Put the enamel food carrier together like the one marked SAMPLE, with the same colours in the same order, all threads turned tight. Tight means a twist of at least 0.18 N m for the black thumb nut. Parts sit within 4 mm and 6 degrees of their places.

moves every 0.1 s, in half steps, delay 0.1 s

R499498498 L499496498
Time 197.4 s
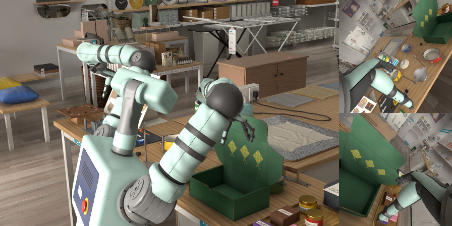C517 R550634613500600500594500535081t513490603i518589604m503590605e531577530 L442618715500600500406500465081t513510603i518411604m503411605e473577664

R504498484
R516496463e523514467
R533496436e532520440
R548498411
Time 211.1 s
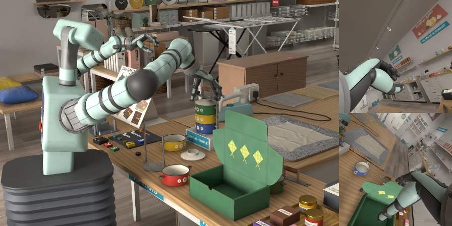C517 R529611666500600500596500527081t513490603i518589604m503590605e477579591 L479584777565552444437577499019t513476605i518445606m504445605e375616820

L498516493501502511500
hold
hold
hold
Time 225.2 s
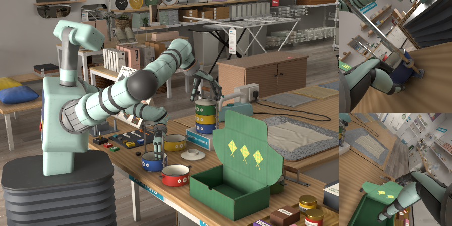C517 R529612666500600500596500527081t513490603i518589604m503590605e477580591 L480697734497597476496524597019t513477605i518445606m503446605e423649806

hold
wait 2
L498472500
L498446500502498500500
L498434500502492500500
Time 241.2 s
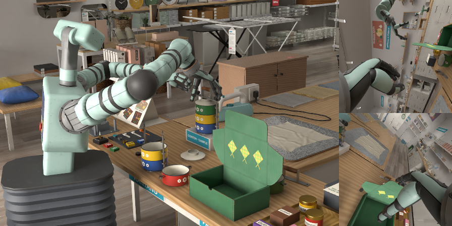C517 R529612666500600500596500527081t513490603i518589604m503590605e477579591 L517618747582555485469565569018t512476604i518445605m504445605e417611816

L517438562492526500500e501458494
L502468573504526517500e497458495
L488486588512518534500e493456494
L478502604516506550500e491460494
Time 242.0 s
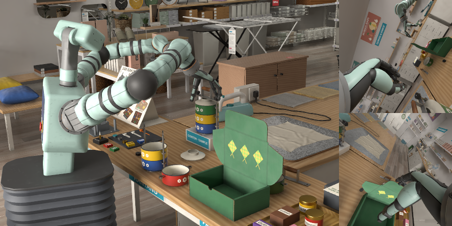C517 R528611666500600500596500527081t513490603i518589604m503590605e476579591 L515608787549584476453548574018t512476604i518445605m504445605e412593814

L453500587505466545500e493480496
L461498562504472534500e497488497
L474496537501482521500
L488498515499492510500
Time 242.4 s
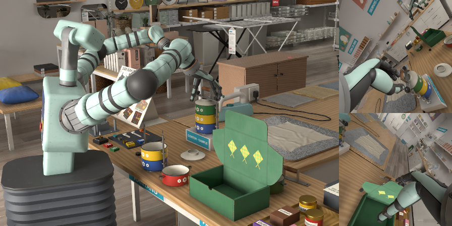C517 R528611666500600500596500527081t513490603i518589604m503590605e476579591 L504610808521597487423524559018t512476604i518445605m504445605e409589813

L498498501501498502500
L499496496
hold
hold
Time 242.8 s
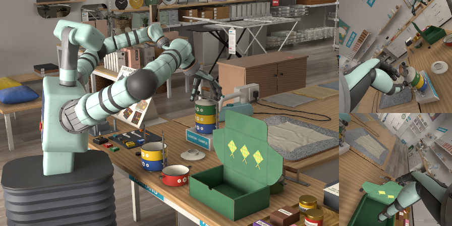C517 R529612666500600500596500527081t513490603i518589604m503590605e476579591 L503610810517598488420521556018t512476604i518445605m504445605e409589813

hold
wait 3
B500499499
B503494492
L497496495 B508486480
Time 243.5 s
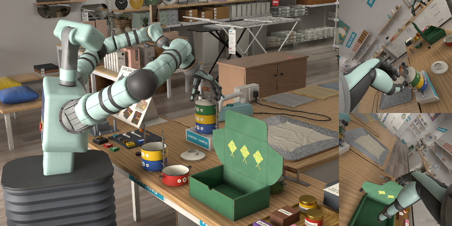C517 R529612666500600500596500527081t513490603i518589604m503590605e476579591 L503610810517598488420521556018t512476604i518445605m504445605e410588813

B513476467
B517467455
B521459445
B523453437
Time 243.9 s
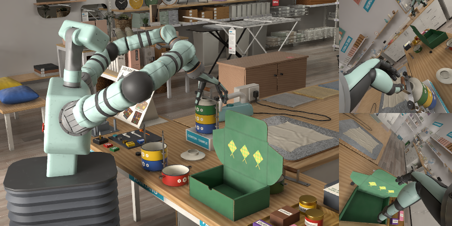C517 R533611645500600499598500518081t513490603i518589604m503590605e475580574 L522610791516598486426521564018t512476604i518445605m504445605e430588802

B525448431
B526446428
B526446427
B525447428
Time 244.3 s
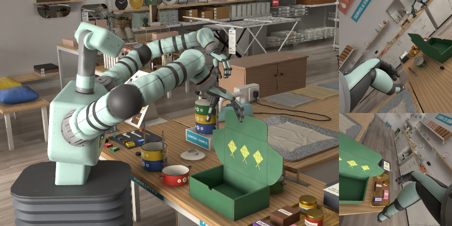C517 R539612595500600500600500497081t513490603i518589604m503590605e466579539 L558610740513598483441521578018t512476604i518445605m504445605e469588772

B524450433
B522455440
B519462449
B515471460
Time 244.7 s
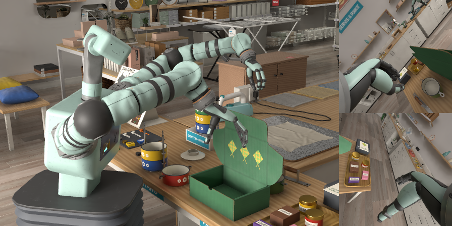C517 R533612546500600500597500476081t513490603i518589604m503590605e450579508 L581610684509598482458520588018t512476604i518445605m504445605e501588735

B510480472
B505489485
hold
hold
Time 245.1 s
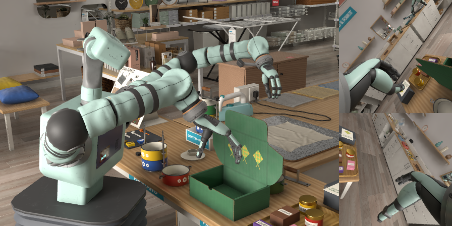C517 R526612525500600500595500468081t513490603i518589604m503590605e441579495 L588610658507598481466520592018t512476604i518445605m504445605e512588716

hold
hold
hold
hold
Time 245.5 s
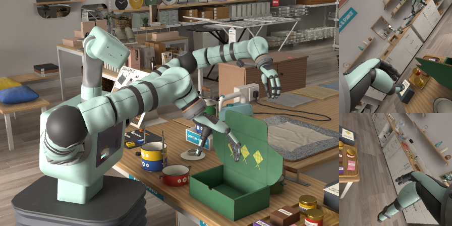C517 R527611527500600500595500468081t513490603i518589604m503590605e441579495 L588610660507598480466521592018t512476604i518445605m504445605e513588716

hold
hold
hold
hold
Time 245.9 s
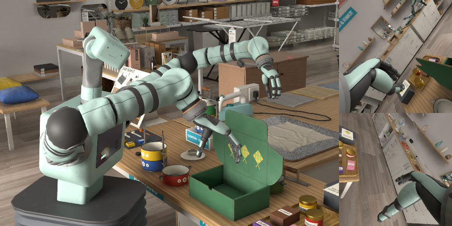C517 R527612526500600500595500468081t513490603i518589604m503590605e441579495 L588610659507598481466521592018t512476604i518445605m504445605e513588716

L497520505
L497548512500502500500
L497576520500506500500
L497598528500506500500
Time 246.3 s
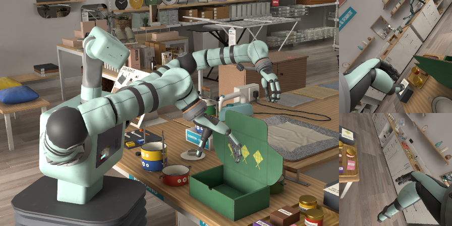C517 R527612526500600500595500468081t513490603i518589604m503590605e441579495 L588615661507598480467521592018t512476604i518445605m504445605e512590718

L496610530500506500500
L496614530500506500500
L496614530500506500500
L496614530500506500500
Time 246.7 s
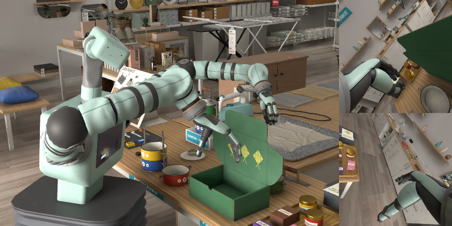C517 R527611527500600500595500468081t513490603i518589604m503590605e441579495 L588640667506598480471521593018t512476604i518445605m504445605e512599722

L496614530500506500500
L497612528500506500500
L496608522502506499500
L498600514502506499500
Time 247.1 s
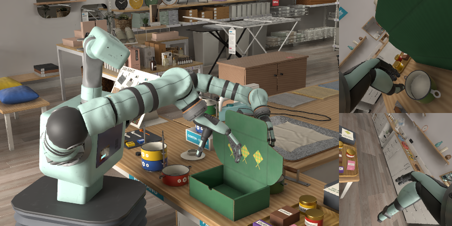C517 R527611527500600500595500468081t513490603i518589604m503590605e441579495 L587666674505598479476522595018t512476604i518445605m504445605e514609722

L498574508
L496546501500502500500
L496520499
hold
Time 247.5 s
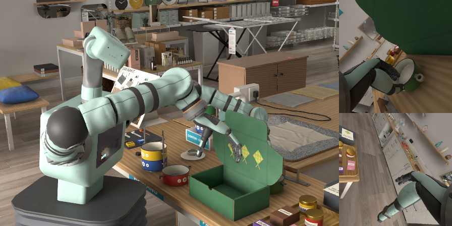C517 R527612527500600500595500468081t513490603i518589604m503590605e441579495 L587684676504598479479521595018t512476604i518445605m504445605e516619719

hold
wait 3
L498496500
hold
hold
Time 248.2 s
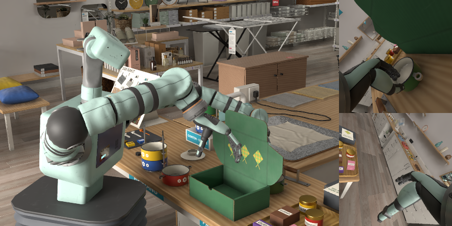C517 R527612527500600500595500468081t513490603i518589604m503590605e441579495 L587685676504598479479521596018t512476604i518445605m504445605e517619719

L499512498
L499528498e510516486
L499538498e508520484
L499540498
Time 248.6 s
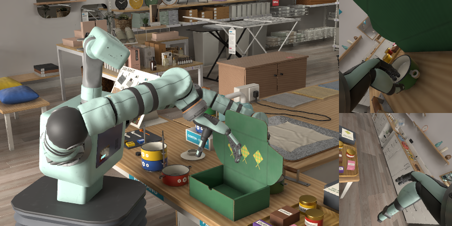C517 R527612527500600500595500468081t513490603i518589604m503590605e441579495 L588689676504598479479521596018t512476604i518445605m504445605e518621717

L498536500
L498528500
L496512499
L496500499
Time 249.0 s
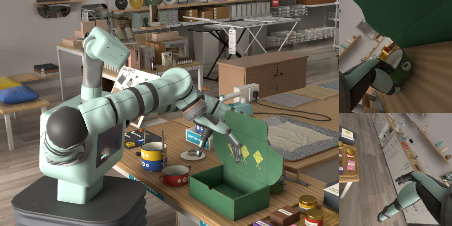C517 R527612527500600500595500468081t513490603i518589604m503590605e441579495 L588697676504598479479521596018t512476604i518445605m504445605e519626715

hold
Lt500498500i500502500m500502500
Lt500495500i500505500m500505500
hold
Lt500495500i500505500m500505500
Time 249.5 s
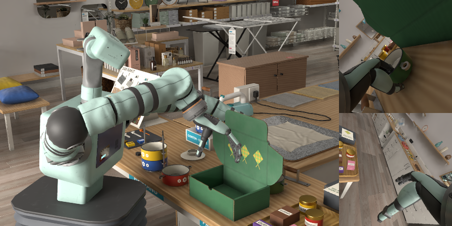C517 R527612527500600500595500468081t513490603i518589604m503590605e441579495 L588697676504598479479521596013t513474604i518448605m504448605e519627715

Lt500496500i500505500m500505500
Lt500496500i500505500m500505500
Lt500496500i500505500m500505500
Lt500496500i500505500m500499500
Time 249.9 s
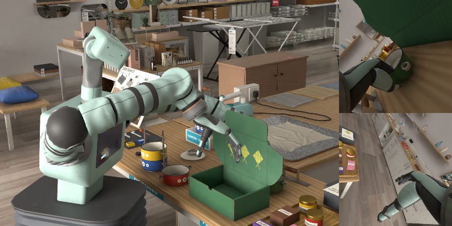C517 R527612527500600500595500468081t513490603i518589604m503590605e441579495 L588697676504598479479521596003t513469605i518454606m504453606e519627715

Lt500498499i500502499m500501499
Lt501496498i500502498m500502498
hold
Lt501495498i500503498m500504499
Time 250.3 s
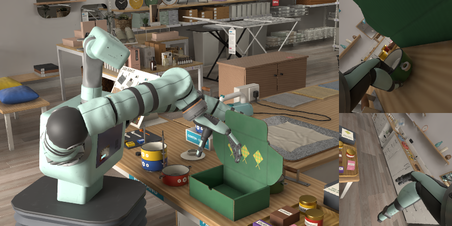C517 R527612527500600500595500468081t513490603i518589604m503590605e441579495 L588697676504598479479521596000t513468604i518457606m504453605e519627715

L498496500500500498500t500495499
hold
hold
L496476499
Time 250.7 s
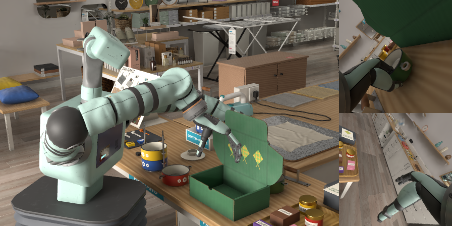C517 R527611527500600500595500468081t513490603i518589604m503590605e441579495 L588697676505598480479521596000t512468604i518457605m504454605e519627715

L496454499
L498436500
L498426500
L496436499t502493498
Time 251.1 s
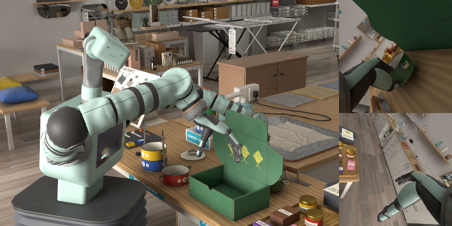C517 R527612527500600500595500468081t513490603i518589604m503590605e441579495 L588687676505598480479521596000t512468605i518456605m504454605e518621717

L496454499t502492498m500503499
L499474498i499504499
hold
hold
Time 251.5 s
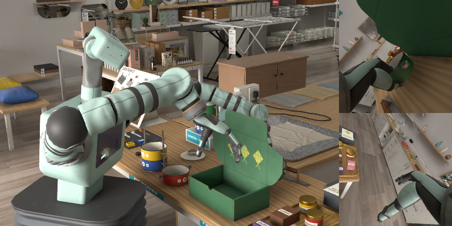C517 R527611527500600500595500468081t513490603i518589604m503590605e441579495 L588680676505598480479521596000t512468605i518456605m503454606e516616719

hold
hold
hold
L496470499500496500500
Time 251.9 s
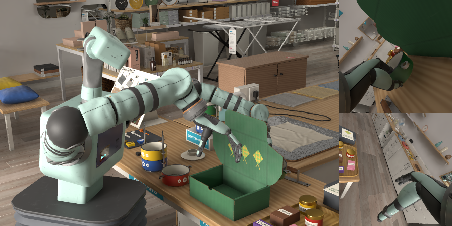C517 R527612527500600500595500468081t513490603i518589604m503590605e441579495 L588680676505598480479521596000t512468605i518456605m503455606e516616719

L496444499500494500500
L494414499498492500500
L494392499498488500500
L494380499500486500500
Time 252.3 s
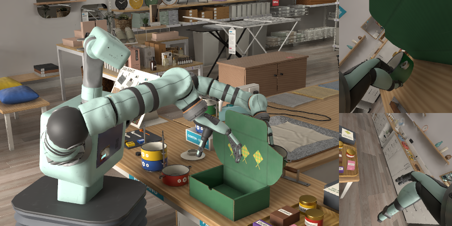C517 R527612527500600500595500468081t513490603i518589604m503590605e441579495 L588666676506598480474521594000t512468605i518457605m503455606e514610722

L495376497500486500500
L497374497500486500500
L497374497498486500500
L497376497498488500500
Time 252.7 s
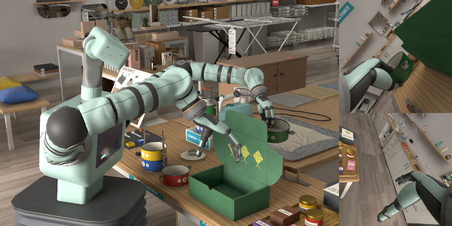C517 R527612527500600500595500468081t513490603i518589604m503590605e441579495 L587639676508598481464520591000t512468605i518457605m503455606e508599725

L495376495500488500500
L485380486500486500500
L473390470498490500500e491466494
L456420447496512499500
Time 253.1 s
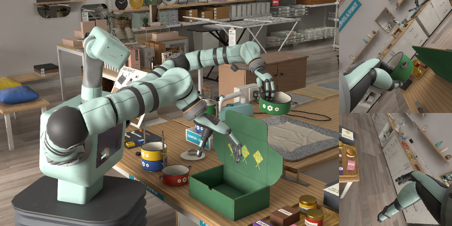C517 R527612527500600500595500468081t513490603i518589604m503590605e441579495 L585613673510598482455520587000t512468605i518456605m503455606e505592725

L438452426494536499500
L429480414492544498500
L425494406492544500500
L423498404492544500500
